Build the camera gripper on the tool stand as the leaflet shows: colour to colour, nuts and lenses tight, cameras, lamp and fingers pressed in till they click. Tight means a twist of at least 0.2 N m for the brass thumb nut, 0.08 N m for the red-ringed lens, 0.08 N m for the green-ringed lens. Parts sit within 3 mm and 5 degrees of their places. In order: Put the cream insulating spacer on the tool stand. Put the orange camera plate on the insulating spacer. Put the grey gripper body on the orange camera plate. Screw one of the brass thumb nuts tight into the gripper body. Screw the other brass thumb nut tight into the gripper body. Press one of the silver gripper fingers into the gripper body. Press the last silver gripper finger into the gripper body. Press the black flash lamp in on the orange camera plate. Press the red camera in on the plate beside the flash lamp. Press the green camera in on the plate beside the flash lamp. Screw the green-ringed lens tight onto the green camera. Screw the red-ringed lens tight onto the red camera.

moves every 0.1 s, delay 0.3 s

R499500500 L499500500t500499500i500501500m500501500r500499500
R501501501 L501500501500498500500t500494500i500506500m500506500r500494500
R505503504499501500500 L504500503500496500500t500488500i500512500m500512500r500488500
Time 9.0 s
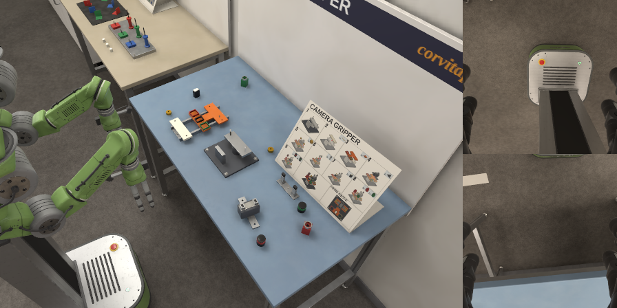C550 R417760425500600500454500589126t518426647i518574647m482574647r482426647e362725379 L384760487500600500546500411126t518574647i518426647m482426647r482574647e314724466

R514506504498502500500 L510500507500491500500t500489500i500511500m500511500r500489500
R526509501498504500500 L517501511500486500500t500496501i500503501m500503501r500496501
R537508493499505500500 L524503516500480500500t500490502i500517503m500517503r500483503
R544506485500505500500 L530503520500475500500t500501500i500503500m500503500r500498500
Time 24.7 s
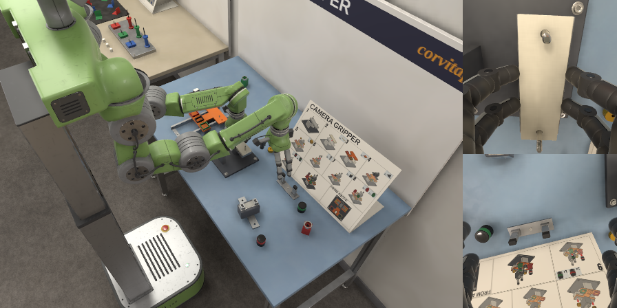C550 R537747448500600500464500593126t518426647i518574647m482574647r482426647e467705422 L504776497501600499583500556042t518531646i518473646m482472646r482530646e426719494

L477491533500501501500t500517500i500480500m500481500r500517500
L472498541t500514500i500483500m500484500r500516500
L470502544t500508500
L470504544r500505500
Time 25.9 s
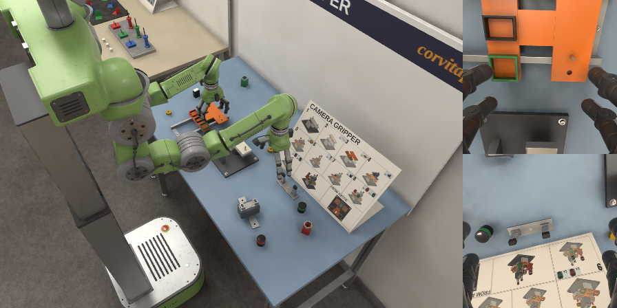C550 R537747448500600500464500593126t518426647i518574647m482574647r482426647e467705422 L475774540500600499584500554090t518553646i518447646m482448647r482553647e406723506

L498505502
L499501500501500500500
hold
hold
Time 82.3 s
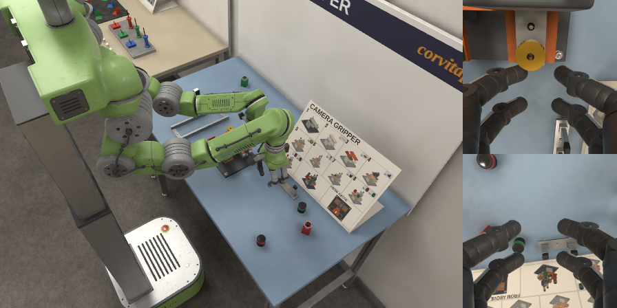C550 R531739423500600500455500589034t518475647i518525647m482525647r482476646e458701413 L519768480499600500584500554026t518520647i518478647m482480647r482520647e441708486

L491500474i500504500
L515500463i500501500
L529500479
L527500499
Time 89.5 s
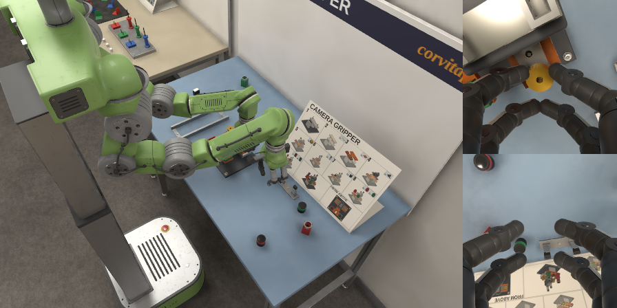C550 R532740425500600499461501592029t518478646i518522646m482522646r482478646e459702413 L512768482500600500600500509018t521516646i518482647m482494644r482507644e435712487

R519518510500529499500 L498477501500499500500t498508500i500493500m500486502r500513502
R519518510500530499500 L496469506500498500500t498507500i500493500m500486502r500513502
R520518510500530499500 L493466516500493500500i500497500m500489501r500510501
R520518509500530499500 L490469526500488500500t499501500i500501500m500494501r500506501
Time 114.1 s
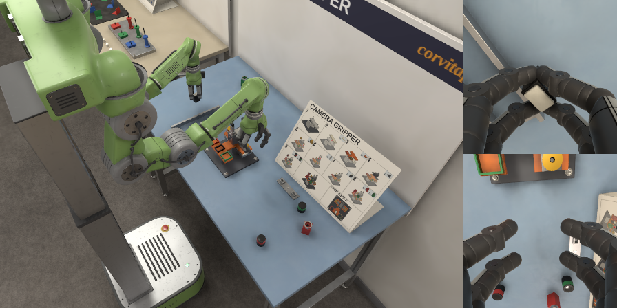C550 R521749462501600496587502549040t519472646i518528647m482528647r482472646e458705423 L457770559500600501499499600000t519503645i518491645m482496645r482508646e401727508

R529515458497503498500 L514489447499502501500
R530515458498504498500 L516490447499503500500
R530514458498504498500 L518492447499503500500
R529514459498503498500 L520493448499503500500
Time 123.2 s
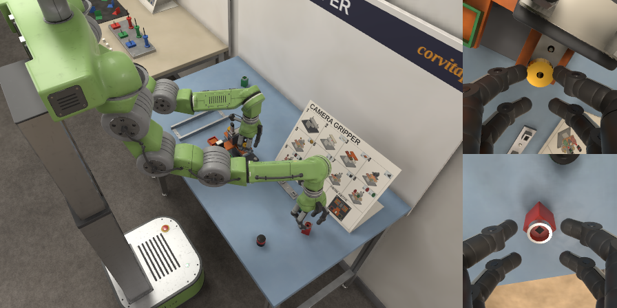C550 R565775403505599486594500535040t519472646i518528647m482528647r482472646e485708410 L516768483500600500552500586021t518518648i518481648m482486647r482515646e438707488

L498499500500508499500t500471487i500538481m500531481r500470482
L497499498500515500500t500471485i500540477m500527482r500472482
L497499497500518500500t500473486i500539478m500525484r500474484
L497499497500518500500t499474487i500537480m500523485r500476485
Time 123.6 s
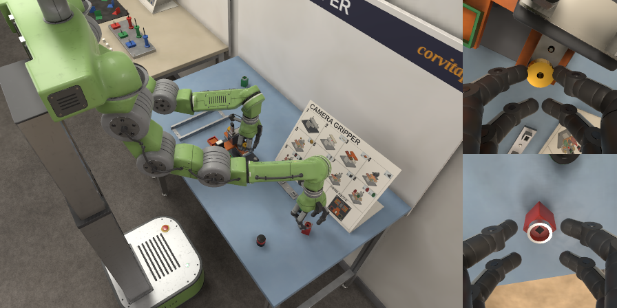C550 R565775402505599486594500535040t519472646i518528647m482528647r482472646e485708410 L516768483500600500553500585020t519517647i518481647m482496643r482507643e438707488

L497499497500518500500i500535481m500522486r500477486
L497499496500519500500t499475488i500534482m500522487r500478487
L497499496500519499500m500521487
L497499496499519500500t499476488
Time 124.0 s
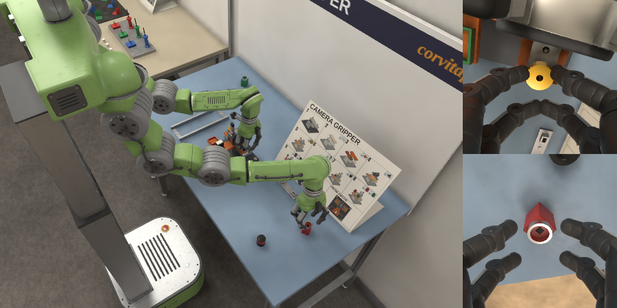C550 R565775403505599486594500535040t519472646i518528647m482528647r482472646e485708410 L515769483500600500570500571017t519516647i518483646m482496642r482506643e437707488

L496499497499519500500
L496499498500519500500i501533483m500521488r500479488
L495499498500519500500
L495499499500518500500
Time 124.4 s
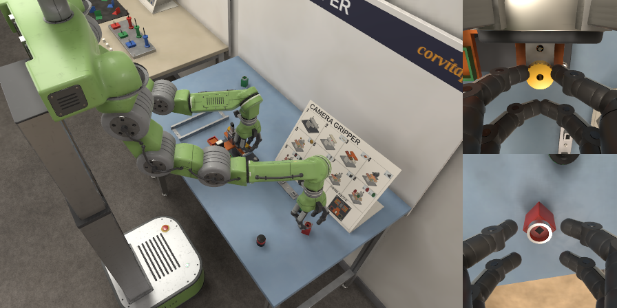C550 R565775402505599486594500535040t519472646i518528647m482528647r482472646e485708410 L514769482500600500587500550017t520516647i518483646m482496643r482506643e437707487

L496499500500511500500
Lt497475488i501534482
L498499500500502500500i502534482
Li502534482
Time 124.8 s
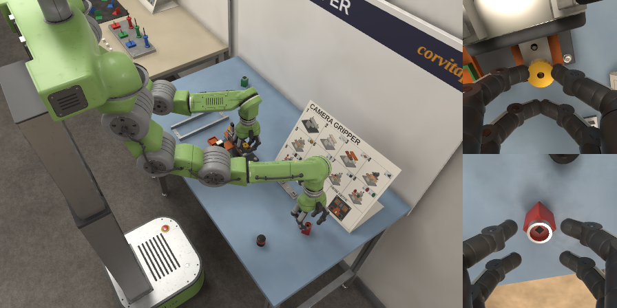C550 R565776402505599486594500535040t519472646i518528647m482528647r482472646e485708410 L513768481500600500597500523018t521517647i518483647m482496643r482506643e435707487

Li502534482
R498500500t500502500i500497500m500497500r500502500 Lt499481492i502526488m500516491r500483491
R498506500t500504500i500495500m500495500r500504500 Lt500494498i501509497m500506497r500494497
R498512499m500495500 L499498497t501501500i500499500m500499500r500501500
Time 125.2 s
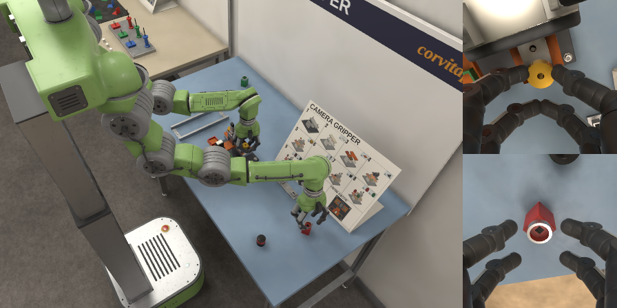C550 R565775403505599486594500535040t519472646i518528647m482528647r482472646e485708410 L513768481500600500598500522018t520517647i518483647m482496643r482506643e435707487

R499516498t500504500i500495500m500495500r500504500 L499497498t501502500i500498500m500499500r500501500
R499516498t500504500i500495500m500495500r500504500 L499496498t500502500i500498500m500499500r500501500
R499512500t500504500i500495500m500495500r500504500 L499491499t500502500i500498500m500498500r500502500
R499507500t500504501i500495500m500495500r500504501 L498486501t499504500i500495500m500492501r500507501
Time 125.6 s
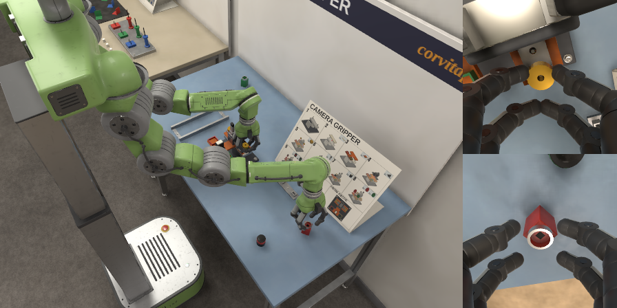C550 R565778403505599486594500535033t519475646i518524647m482524647r482475646e485708410 L513768481500600500598500521020t520518647i518482647m482495643r482508644e435707487

R499503501t500504501i500495500m500495500r500504501 L498483502t499507499i500494500m500485502r500513502
R498500501t500504500i500495500m500495500r500505500 L498484501t499504500i500496500m500485503r500513502
Rt499506500i500495500m500495500r500506500 L498489500t499501500m500489502
Rt499506500i500495500m500495500r500506500 Lm500494501r500505501
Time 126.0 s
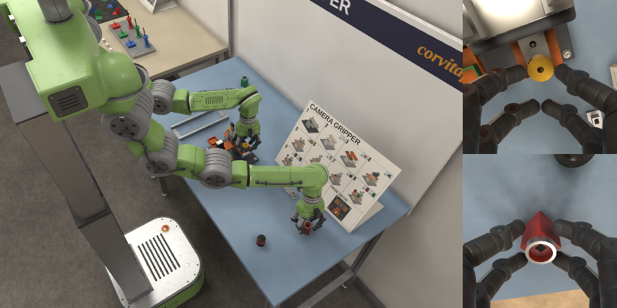C550 R565784402505599486594500535022t519480646i518518647m482518647r482480646e485709410 L513765481500600500598500521027t520521647i518479647m482492643r482511644e436706487

Rt500505500i500495500m500494500r500505500
Rt500505500i500495500m500494500r500506500
Rt500502499i500498499m500498499r500503499 Lm500499500r500501500
Rt500511494i500485492m500485492r500516492
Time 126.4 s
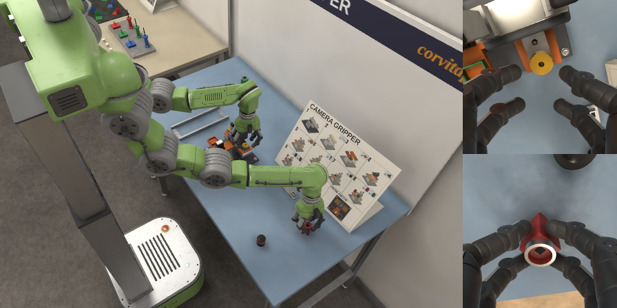C550 R565785402505599486594500535009t518487647i518512647m482512647r482486647e485710410 L513761481500600500598500521034t519525647i518475647m482477646r482523646e436705487

Rt500521489i500472483m500471483r500529483
Rt500526485i500464477m500464476r500536477
Rt500522488i500468480m500469480r500531481
Rt499516492i500474486m500476487r500524488
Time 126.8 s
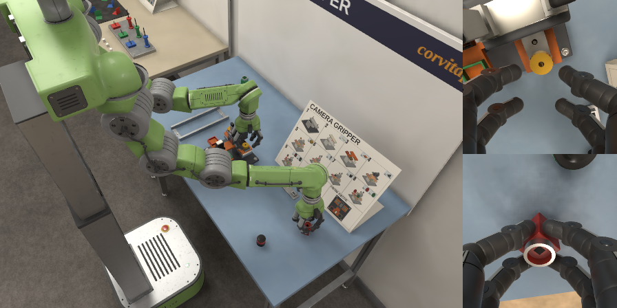C550 R565785402505599486594500535004t519490646i518510646m482510646r482489646e485710410 L513761481500600500598500521034t519525647i518475647m482476646r482525646e436705487

Rr500524487
hold
R498498500
hold
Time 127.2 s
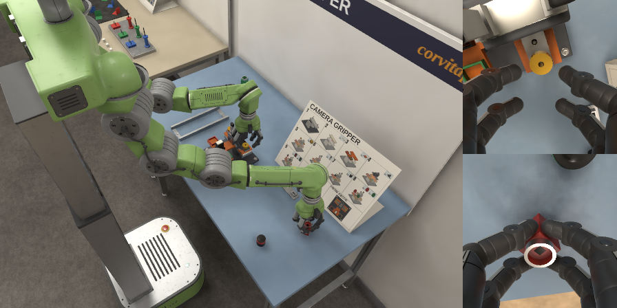C550 R565785402505599486594500535002t519491645i518510646m482508646r482490646e485710410 L513761481500600500598500521034t519525647i518475647m482476646r482525646e436705487

R498498500
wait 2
R497493502 L499494502500498499500
R495488504500499500500 L500488504500497499500
R486484512500496500500 L500477507499495499500
R476484522501493501500 L500468511499492500500
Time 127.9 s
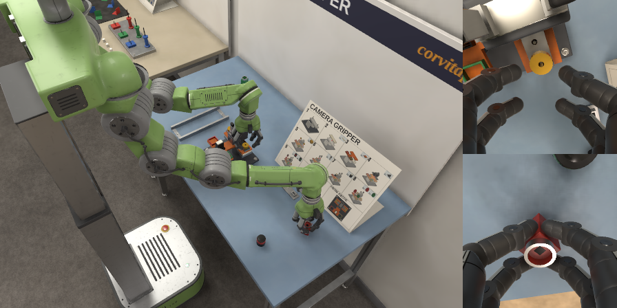C550 R565784402505599486594500535002t519491646i518510646m482509646r482490646e485710410 L513761481500600500598500521034t519525647i518475647m482476646r482525646e436705487

R467484530501490501500t499518490i501471482m501472483r501527484 L497460519499488500500
R463485535501488502500t499521489i501468480m501469481r501530482 L494460528499486500500
R460486538501488502500t499523487i501465477m501466478r501533479 L487472538498486500500
R461486539501488502500i501465477m501466478r501533479 L481489545498486501500
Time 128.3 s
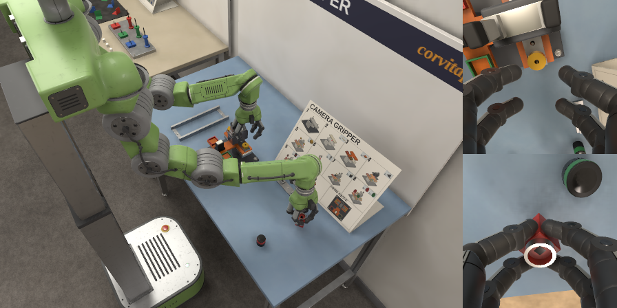C550 R558778409506599487591500542002t519491646i518509646m482509646r482490646e479711411 L513750485501600499595500531034t519525647i518475647m482475646r482525646e436702489

R461486538501487502500i501465476m501467478r501533479 L479504548499486501500
R461486538501487502500t498522487i501465476m501467478r501533479 L480512548500486501500
R462486538501488502500e476495504 L481518547500485501500
R462485539500488502500e479493504 L482521546501485501500
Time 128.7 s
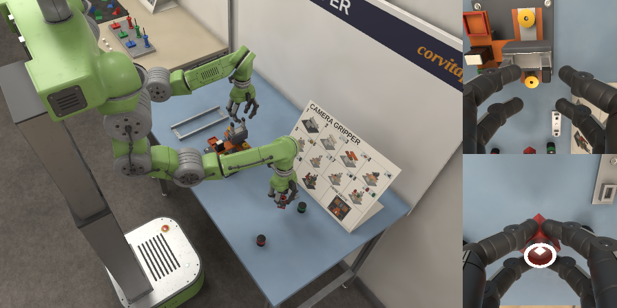C550 R542772425506599490582501558002t519492645i518509646m482508646r482491645e464714415 L508741501502600497586500551034t519525647i518475647m482475646r482525646e434699495

R463485539500488502500e481494503 L482522546501485501500
R463485539501488501500e484496502 L482523545501485501500
R463484539501488501500e485495502 L482523546502485501500
R462484538501487501500e487494501 L482523546502485500500
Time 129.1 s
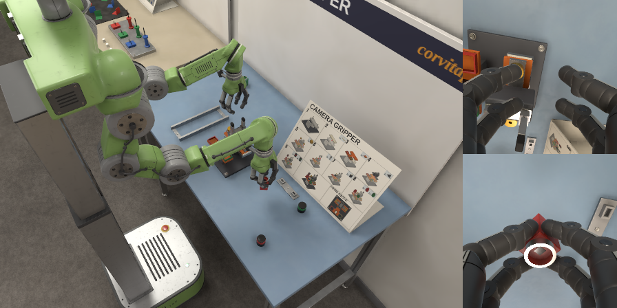C550 R526766441507599491570502572002t519492645i518509646m482508646r482491645e452713416 L500749521501600497573502568034t519525647i518475647m482475646r482525646e428704503

R462484538501487500500e489494501 L482521545502486500500
R462483538501487499500i501465476m501467478r501533479 L482520544501486500500
R462483538501487499500i501465476m501467478r501533479 L484517539501488500500
R462484538501487499500i501465476m501467478r501533479 L486513533502490500500
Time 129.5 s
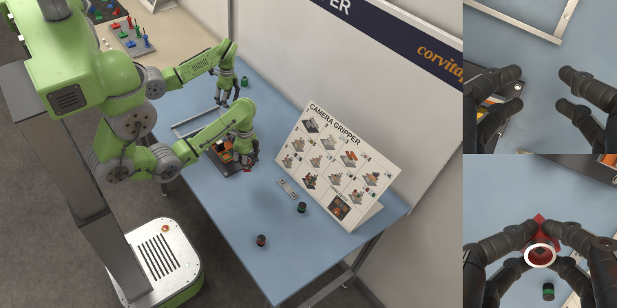C550 R511759457508599493556501583002t519492645i518509646m482508646r482491645e445711416 L493759541500600498556501583034t519525647i518475647m482475646r482525646e424709510

R463487539501487500500i501464476m501467478r501533479 L490508523502493500500
R465490541501487500500i501464476m501467478r501533479 L493504513501496500500
R466496543501488500500i501465476m501467478r501533479 L496501505
R469503542501489501500i501465476m501467478r502533479e503499519
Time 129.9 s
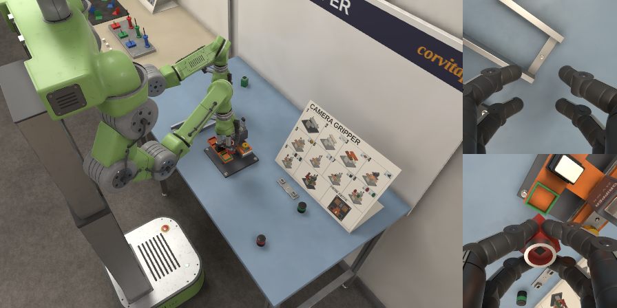C550 R495753474512599496539499592002t519492645i518509646m482508646r482491645e441709417 L486766557500600499541501591034t519525647i518475647m482475646r482525646e421712517

R476514533501491501500i501465476m502467478r502533480e502502516
R484524522501494501500i502464476m502467478r502533480
R491524511i502464476m502467478r502533479
R497516503i502464476m502467479r502533480
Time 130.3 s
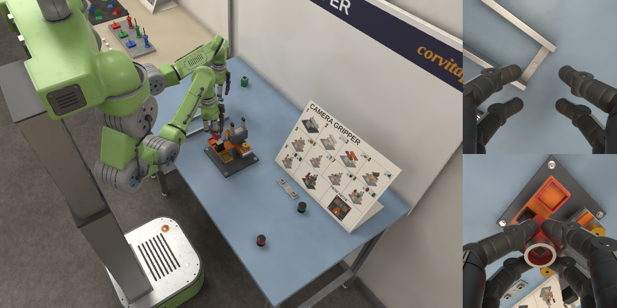C550 R481752491512599498523499597002t519492645i518509646m482508646r482491645e442708424 L485767560500600500539500592034t519525647i518475647m482475646r482525646e421712518

R499508499501499500500i502464476m502467479r502533480
Ri502464476m502467478r502533480
Ri502464476m502467478r502533480
R499499499501500500500i502464476m502467478r502533480
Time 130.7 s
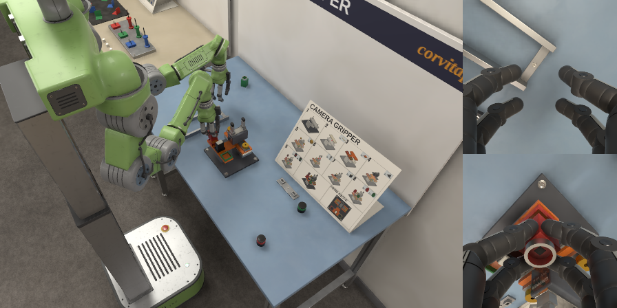C550 R478761496511599499519499598002t519492645i518509646m482508646r482491645e442712426 L485767560500600500539500592034t519525647i518475647m482475646r482525646e421712518

Ri502464476m502467479r502533480
Ri502464475m502467478r502533479
Ri502464475m502467478r502533479
Ri502464476m502467479r502533480
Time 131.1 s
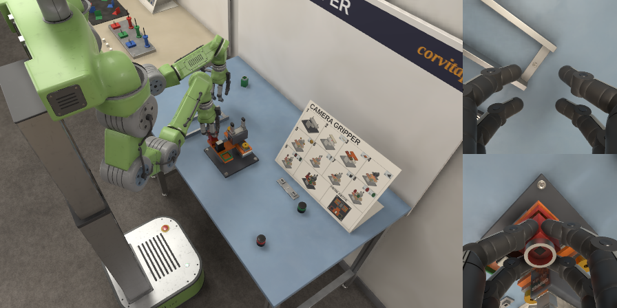C550 R478761496512599500518498598002t519492645i518509646m482508646r482491645e441712426 L485767560500600500539500592034t519525647i518475647m482475646r482525646e421712518

R500500499i502464476m502467479r502533480 L500499498
R500501498i502464475m502467478r502533479
Ri502464475m502467478r502533480 L500499498
Ri502464475m502467478r502533480
Ri502464475m502467478r502533480
Ri502464475m502467478r502533480
R500500499i502464475m502467478r502533480
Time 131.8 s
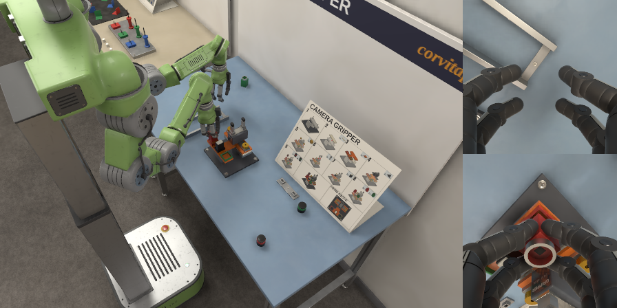C550 R479762495511599500518498598002t519492645i518509646m482508646r482491645e441712425 L486767559500600500539500592034t519525647i518475647m482475646r482525646e421712518

R500501499501499500500t498522487i502464475m502467478r502533480
R501502499i502464475m502467478r502533480
R500503499501500500500i502464475m502467478r502533480
R500504499i502464475m502467478r502533480
R499505499i502464475m502467478r502533480
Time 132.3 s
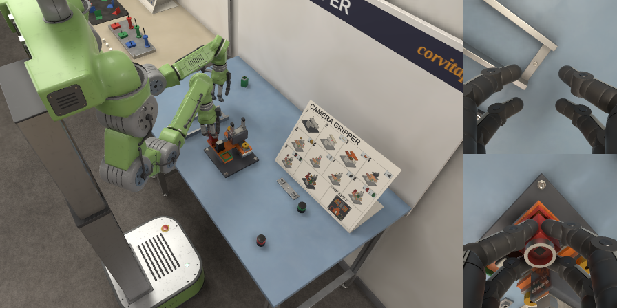C550 R479762496511599501518497598002t519492645i518509646m482508646r482491645e441713425 L486767559500600500539500592034t519525647i518475647m482475646r482525646e421712518

R499505499i502464475m502467478r503532480
R499505499i502464475m503467478r503532480
R500505499i502464475m503467478r503532480
R500505499i502464475m503467478r503532480
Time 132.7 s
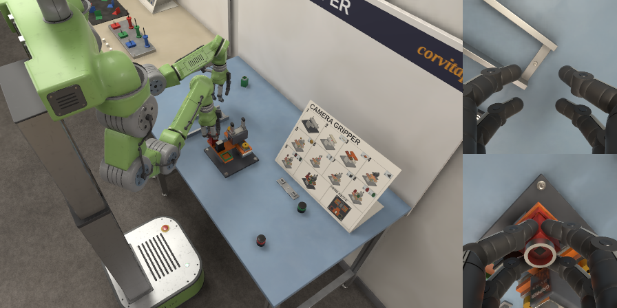C550 R479764496511599501518497598002t519492645i518509646m482508646r482491645e441714425 L486767559500600500539500592034t519525647i518475647m482475646r482525646e421712518

R499507498i502464475m503467478r503532480
R499510498i503464475m503467478r503532480
R500512499i503464475m503467479r503532481
R500513499t499523487i500466478m500467478r500534479
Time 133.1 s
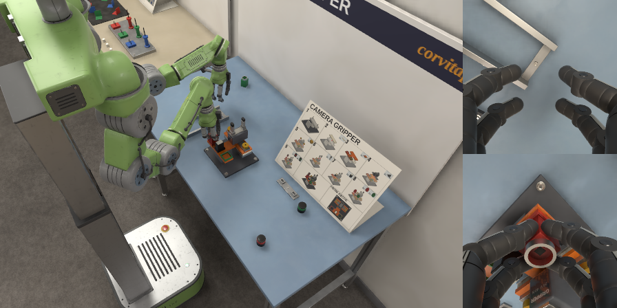C550 R479765496511599502518496598001t519492645i518509645m482508645r482491645e441714425 L485767559500600500539500592034t519525647i518475647m482475646r482525646e421712518

R500500499
hold
hold
hold
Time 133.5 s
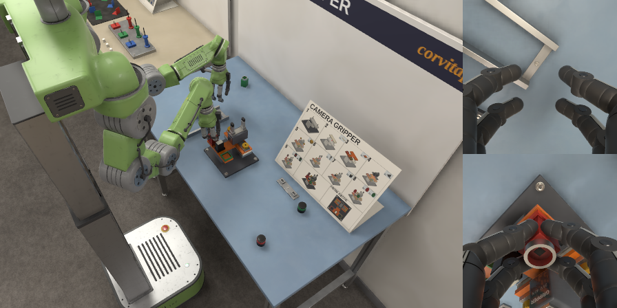C550 R479766496512599502518496598001t519492645i518509645m482508645r482491645e441715425 L485767559500600500539500592034t519525647i518475647m482475646r482525646e421712518

hold
hold
R500499499
R500498499
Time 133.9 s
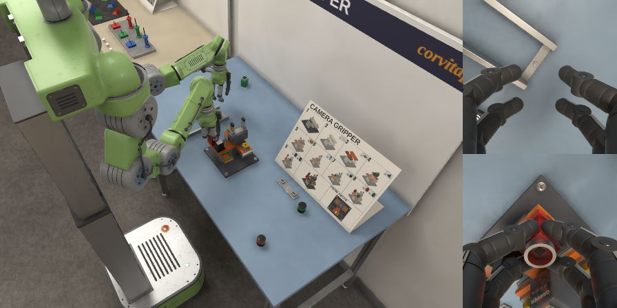C550 R479766496511599502518496598001t519492645i518509646m482508645r482491645e441715425 L485767559500600500539500592034t519525647i518475647m482475646r482525646e421712518

hold
hold
hold
R500499499t499512494i500481491m500481491r500518491 L499497502500498500500t500503499i500497499m500497500r500503500
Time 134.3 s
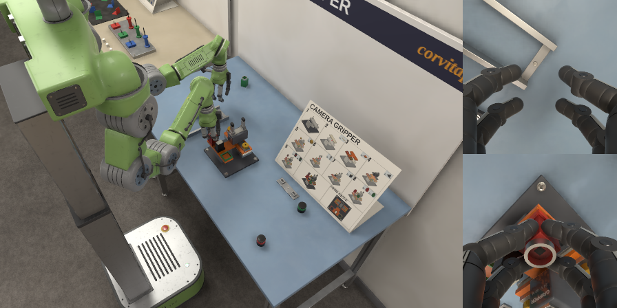C550 R479766496511599501518497598001t519492645i518509646m482508645r482491645e441715425 L486767560500600500539500592034t519525647i518475647m482475646r482525646e421712518

Rt500499500i500499500m500499500r500501500 L498495508500495500500
Ri500501500m500501500r500499500 L497491516500490500500i500498500
R499498499t500499500i500501500r500499500 L497487522500486500500t500501500
R499494499t500499499i500501499m500501499r500499499 L497484527500483500500m500499500
R500488499t500498499i500502499m500502499r500498499 L496483529501482500500
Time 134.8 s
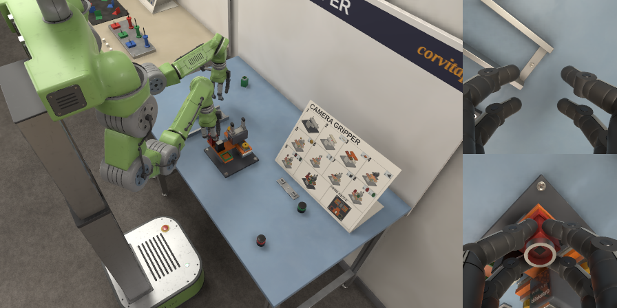C550 R479765496511599502518496598005t520490646i518510646m482509646r482489646e441714425 L485766562500600500535500594039t519527646i518473646m482473646r482527646e421711519

R501479495500498500500t499493500i500507500m500507500r500494500 L495483529501482500500
R504473488499496501500t499492501i500508500m500508501r500493501 L495483529500482500500
R510473475498491502500t499494501m500506501r500495501 L496484527500483500500
R517476464498487502500t499498501i500502501 L497485525501485500500
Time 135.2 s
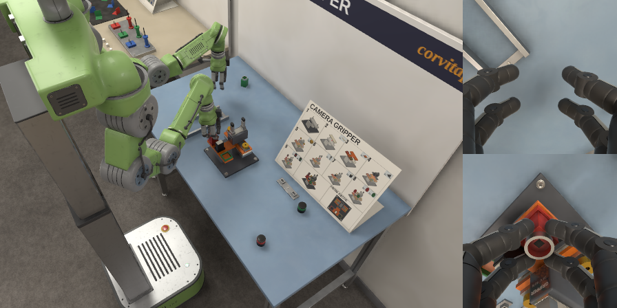C550 R479762495511599502518496598010t520487645i518513646m482512645r482487645e441714425 L484759574500600500510500600040t519528646i518472647m482472646r482528646e423707525

R523481459498484503500 L498489517501489500500
R527484459498483503500i500499500 L498492510500493500500
R532485463497482503500 L499496504
R536486468497482502500e512491503 L499497501501499500500
